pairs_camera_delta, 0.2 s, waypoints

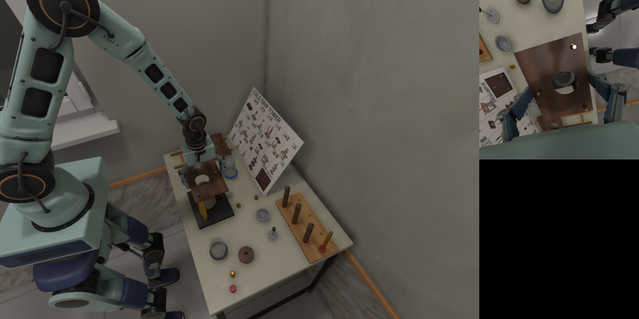R -126 72 873, 3 67 74, -92 31 -24, 121. Base. Camera 874, -4 -67 -74

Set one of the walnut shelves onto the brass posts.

position x=+0 y=+3 z=+4 rotation rx=+0.0 ry=+0.0 rz=-0.1 grip=+13
